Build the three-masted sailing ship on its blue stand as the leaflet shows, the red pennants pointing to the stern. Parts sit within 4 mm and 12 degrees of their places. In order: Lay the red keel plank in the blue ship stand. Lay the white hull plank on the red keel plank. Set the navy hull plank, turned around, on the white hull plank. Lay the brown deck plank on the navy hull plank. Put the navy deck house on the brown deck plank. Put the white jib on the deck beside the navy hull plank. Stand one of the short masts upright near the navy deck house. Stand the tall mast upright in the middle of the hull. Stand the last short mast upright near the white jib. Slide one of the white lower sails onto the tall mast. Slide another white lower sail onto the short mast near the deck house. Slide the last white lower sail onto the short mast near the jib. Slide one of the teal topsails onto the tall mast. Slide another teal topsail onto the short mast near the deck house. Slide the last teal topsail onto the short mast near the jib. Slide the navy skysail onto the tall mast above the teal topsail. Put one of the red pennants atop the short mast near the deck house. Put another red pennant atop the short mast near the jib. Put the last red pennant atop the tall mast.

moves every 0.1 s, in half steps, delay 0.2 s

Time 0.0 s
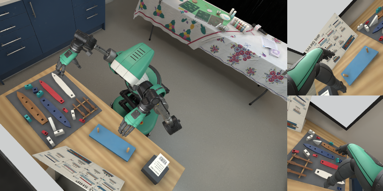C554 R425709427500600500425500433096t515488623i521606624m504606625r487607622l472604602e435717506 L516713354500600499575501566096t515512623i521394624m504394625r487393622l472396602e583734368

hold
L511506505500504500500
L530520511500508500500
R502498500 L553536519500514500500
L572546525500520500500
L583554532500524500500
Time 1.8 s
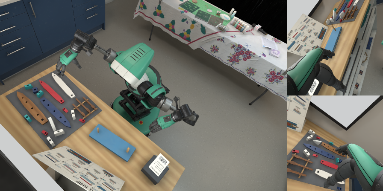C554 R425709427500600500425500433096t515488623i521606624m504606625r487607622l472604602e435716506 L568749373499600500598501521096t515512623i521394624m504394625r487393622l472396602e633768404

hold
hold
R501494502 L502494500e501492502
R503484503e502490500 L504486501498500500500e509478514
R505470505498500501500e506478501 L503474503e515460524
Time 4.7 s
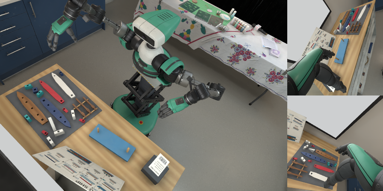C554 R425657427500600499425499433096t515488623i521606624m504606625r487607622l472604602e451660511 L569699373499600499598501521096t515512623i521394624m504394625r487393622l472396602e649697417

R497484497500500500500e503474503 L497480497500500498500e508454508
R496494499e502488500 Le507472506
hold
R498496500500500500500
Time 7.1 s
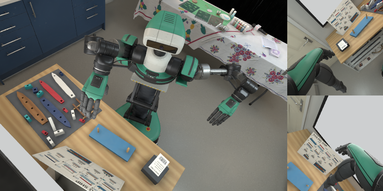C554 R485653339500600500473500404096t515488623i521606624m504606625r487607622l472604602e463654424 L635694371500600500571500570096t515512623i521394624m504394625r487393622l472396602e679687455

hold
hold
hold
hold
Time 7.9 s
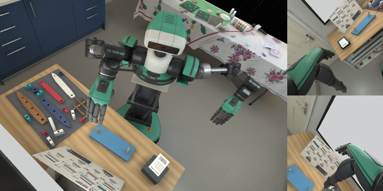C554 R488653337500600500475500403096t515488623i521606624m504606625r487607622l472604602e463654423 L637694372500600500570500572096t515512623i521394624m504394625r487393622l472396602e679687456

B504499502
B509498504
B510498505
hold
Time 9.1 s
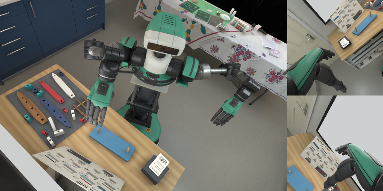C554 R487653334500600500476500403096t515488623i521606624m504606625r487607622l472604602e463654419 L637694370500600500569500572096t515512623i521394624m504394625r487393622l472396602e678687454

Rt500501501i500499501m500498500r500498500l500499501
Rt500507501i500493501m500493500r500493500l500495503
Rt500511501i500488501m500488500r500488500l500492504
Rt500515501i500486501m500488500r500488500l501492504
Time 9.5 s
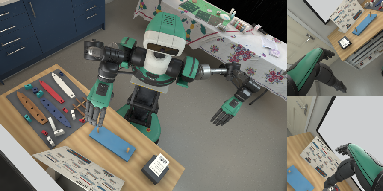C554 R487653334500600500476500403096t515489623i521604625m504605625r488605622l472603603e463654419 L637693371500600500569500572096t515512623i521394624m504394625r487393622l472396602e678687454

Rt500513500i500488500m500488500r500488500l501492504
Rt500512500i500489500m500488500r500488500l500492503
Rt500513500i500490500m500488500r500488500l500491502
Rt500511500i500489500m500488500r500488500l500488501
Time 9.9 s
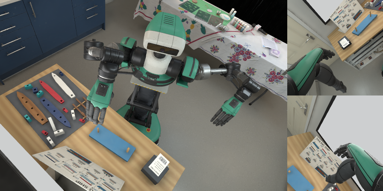C554 R487653334500600500476500403068t515506624i521587626m504589625r488589622l473593608e463654419 L637694370500600500569500572096t515512623i521394624m504394625r487393622l472396602e678687454

Ri500497500m500499500r500495500l500492500
Rt500498500i500499500m500499500r500499500l500499500
Rt500501500i500498500m500497500r500498500l500498500
Rt501514498i500490499m500494499l500497500
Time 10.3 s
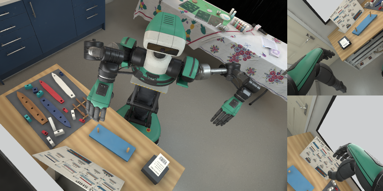C554 R487653334500600500476500403046t515518624i521578626m504580625r488578622l472580609e463654419 L637694370500600500569500572096t515512623i521394624m504394625r487393622l472396602e678687454

Rt500501500i500498500m500499500r500499500l500500499
Rt500499500i500501500m500499500r500499500l500498500
hold
Rt500498500
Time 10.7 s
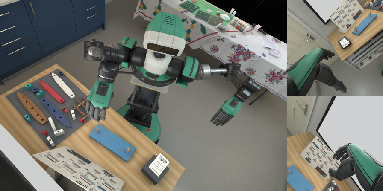C554 R487653334500600500476500403035t516524624i521572625m504575625r488576622l472579609e463654419 L637694370500600500569500572096t515512623i521394624m504394625r487393622l472396602e678687454

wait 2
R498500500
R490506498501506496500
R476520496504514491500
R455538491508526485500
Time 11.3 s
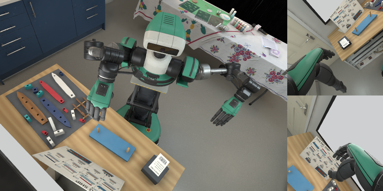C554 R487653334500600500476500403042t515519624i521575626m504575625r488575622l472577609e463654419 L637694370500600500569500572096t515512623i521394624m504394625r487393622l472396602e678687454

R433556488511540480500e476518505
R412574489514554475500e469520511
R395588494518566469500e464526512
R377606500520578466500e460536513
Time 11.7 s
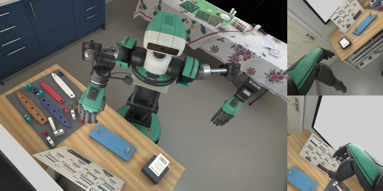C554 R477662332513599504455509411042t515518624i521575626m504575625r488575622l472577609e458658420 L637694370500600500569500572096t515512623i521394624m504394625r487393622l472396602e678687454

R360622510522588466500e457540518
R346638525522600466500e450544521
R336648543525610471500e450550529
R330658567527616473500e449550535
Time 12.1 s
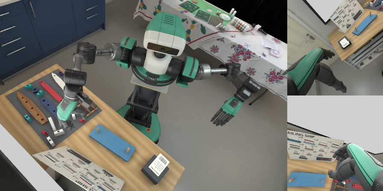C554 R452685334539592503420535451042t515518624i521575626m504575625r488575622l472577609e449666424 L637694370500600500569500572096t515512623i521394624m504394625r487393622l472396602e678687454

R330662591529622480500e451548540
R335666617532624487500e453552544
R344658640534626494500e455550549
R355652661537624499500e461548550
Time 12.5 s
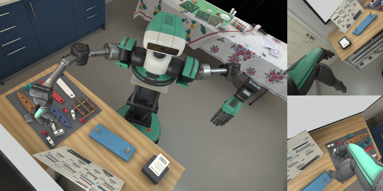C554 R418717348548586482421552532042t515518624i521575626m504575625r488575622l472577609e438677432 L637694370500600500569500572096t515512623i521394624m504394625r487393622l472396602e678687455

R372638675538620503500e468544550
R392624686541612510500e470546550
R413604687542604514500e475540554
R430588683539594516500e480532551
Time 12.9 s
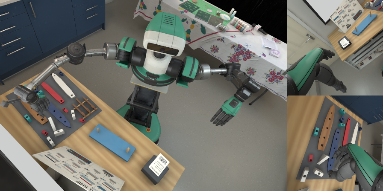C554 R389748382527592471478535591042t515518624i521575626m504575625r488575622l472577609e431686443 L637693370500600500569500572096t515512623i521394624m504394625r487393622l472396602e678687455

R447570670538582515500
R464552652536570515500
R476538628532556514500
R484526601524544512500
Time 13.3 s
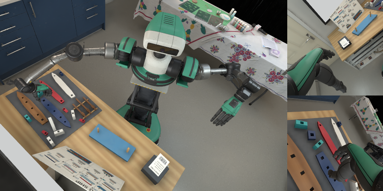C554 R376764415504599485531513594042t515518624i521575626m504575625r488575622l472577609e428691451 L637693370500600500569500572096t515512623i521394624m504394625r487393622l472396602e678687454

R492516570517530508500
R497508540509516504500e497498505
R499502514504506501500e500498498
Re501500496
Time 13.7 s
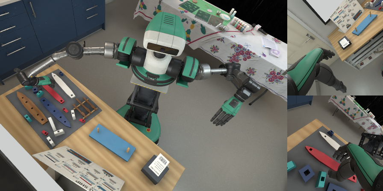C554 R372770438494600503560501580042t515518624i521575626m504575625r488575622l472577609e426695458 L637693371500600500569500572096t515512623i521394624m504394625r487393622l472396602e678687454

hold
hold
R500508500
R500516500
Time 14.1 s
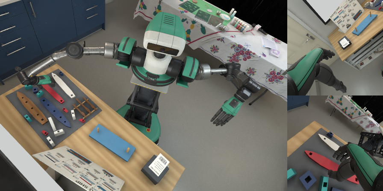C554 R371771440493600505563500578042t515518624i521575626m504575625r488575622l472577609e426695457 L637693370500600500569500572096t515512623i521394624m504394625r487393622l472396602e678687454

R500514498
hold
hold
hold
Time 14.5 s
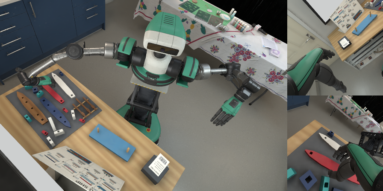C554 R371773440493600505562500578042t515518624i521575626m504575625r488575622l472577609e427696456 L637694370500600500569500572096t515512623i521394624m504394625r487393622l472396602e678687454

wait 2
R500510510502500500500
R498520518503498503500e496512509
R498526516e498518508
R498526508e500518498
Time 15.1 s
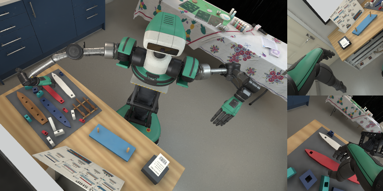C554 R371774440493600506562500578042t515518624i521575626m504575625r488575622l472577609e427696456 L637694370500600500569500572096t515512623i521394624m504394625r487393622l472396602e678687455

R501518504e499514498
R501512502502500500500e500510500
R503508503
R502510500500500500500
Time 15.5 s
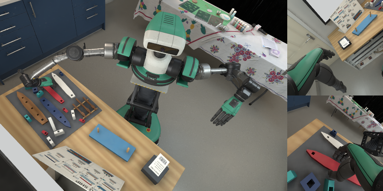C554 R371779443492599507562499579042t515518624i521575626m504575625r488575622l472577609e427700457 L637694371500600500569500572096t515512623i521394624m504394625r487393622l472396602e678687455

hold
hold
hold
Rt500504500i500495500m500495500r500495500l500496500
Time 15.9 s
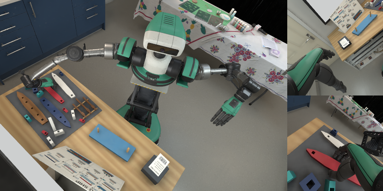C554 R371780443492599507562499579042t515518624i521575626m504575625r488575622l472577609e427701457 L637693371500600500569500572096t515512623i521394624m504394625r487393622l472396602e678687454

hold
Rt500504500i500494500m500495500r500495500l500496500
Rt500504500i500494500m500495500r500495500l500495500
Rt500499500i500499500m500495500r500495500l500495500
Rm500498500r500497500l500495500
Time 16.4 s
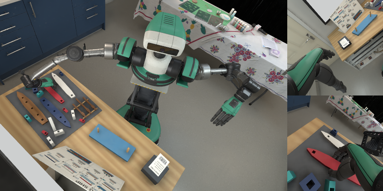C554 R371780443492599507562499579035t515521624i521571626m504571625r488570622l472573609e427701457 L637694370500600500569500572096t515512623i521394624m504394625r487393622l472396602e678687454

Rt501516497i500492498m500498499r500498499l500495500
Rt502532491i499484496m500495498r500496499
Rt504541484i499478492m500491496r500495498
Rt503538485m500490496
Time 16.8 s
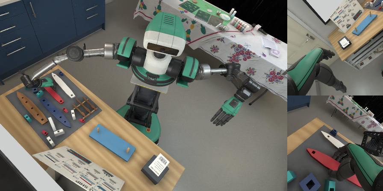C554 R372780443492599507562499579033t516521624i521568626m504568625r488567622l472567609e427701457 L637694371500600500569500572096t515512623i521394624m504394625r487393622l472396602e678687454

R500492502t503538485i500476492m501488496r501494498l500499500
R501480502r501495499
R501470502i499476492
R500470500
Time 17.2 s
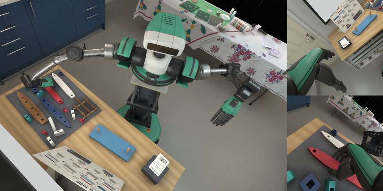C554 R371779443492599507562499579030t516524624i522568626m504568625r487567621l472565609e426700458 L637694370500600500569500572096t515512623i521394624m504394625r487393622l472396602e678687454

R500476500
hold
hold
hold
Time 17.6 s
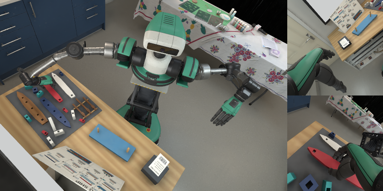C554 R372774443492599507562499579030t516523624i521568626m505568625r488567622l472564609e426698460 L637693371500600500569500572096t515512623i521394624m504394625r487393622l472396602e678687454

R510484486
R520470466500498500500
R537468441
R549474423500496500500
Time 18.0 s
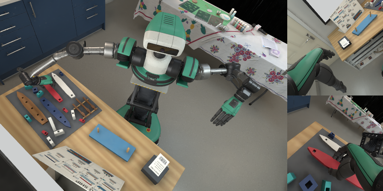C554 R373772441492599507562499579030t516523624i521568626m505568625r488567622l472564609e426696461 L637693371500600500569500572096t515512623i521394624m504394625r487393622l472396602e678687454

R558478411500496500500t501538484m500489496
R561480406500496500500
R563480408500496500500
R564482410500496500500
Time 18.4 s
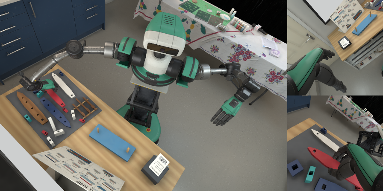C554 R381768428492599507560500580030t516524624i521568626m504568625r488567622l472564609e426694458 L637693371500600500569500572096t515512623i521394624m504394625r487393622l472396602e678687454

R566482413500496500500
R568482413
R573480417498496500500
R577480419498496500500
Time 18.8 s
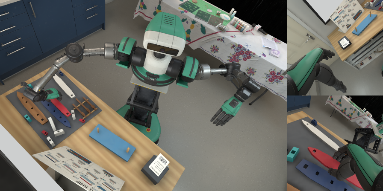C554 R394764409491599507558500582030t516524624i520569626m504568625r488567622l472564609e428693449 L637693370500600500569500572096t515512623i521394624m504394625r487393622l472396602e678687454

R580480424500496500500
R583482427500496500500
R586482432500496500500e525486455
R591482435498496500500
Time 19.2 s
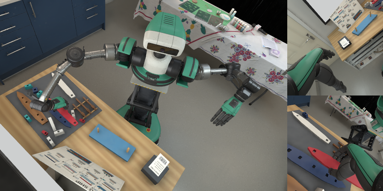C554 R410760392490599506556500583030t516524624i520569626m504568625r488567622l472564609e432692439 L637693370500600500569500572096t515512623i521394624m504394625r487393622l472396602e678687454

R594480440498496500500
R597482447500496500500
R598480451500496500500
R599482456500496500500
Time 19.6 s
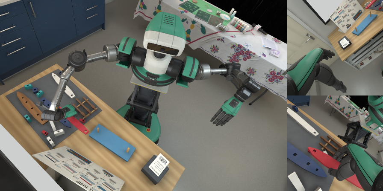C554 R428757378490599506553501585030t516524624i520569626m504568625r488567622l472564609e437689430 L637694370500600500569500572096t515512623i521394624m504394625r487393622l472396602e678687454

R602482458
R603482463500496500500t500538485r500494498
R606480468e535488463
R606482470498496501500e537488464
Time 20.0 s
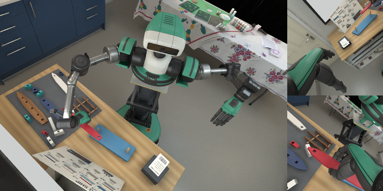C554 R451753367489599506551501586030t516524624i520569626m504568625r488567622l472564609e445688420 L637694370500600500569500572096t515512623i521394624m504394625r487393622l472396602e678687454

R607482472498496501500e542488463
R607486474500496500500
R603494475500496500500
R591508479
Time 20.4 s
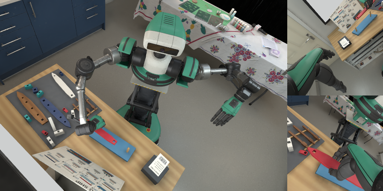C554 R471750362488599505548502587030t515524624i520568626m504568625r487567622l472564609e451686414 L637693370500600500569500572096t515512623i521394624m504394625r487393622l472396602e678687454

R561520486
R530528495
R508520500499498498500
hold
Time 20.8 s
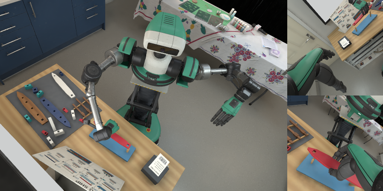C554 R489751357487599505547501588030t515524624i520568626m504568625r487567622l472564609e460688407 L637694370500600500569500572096t515512623i521394624m504394625r487393622l472396602e678687454

R498498500
hold
R500500500
R500506500
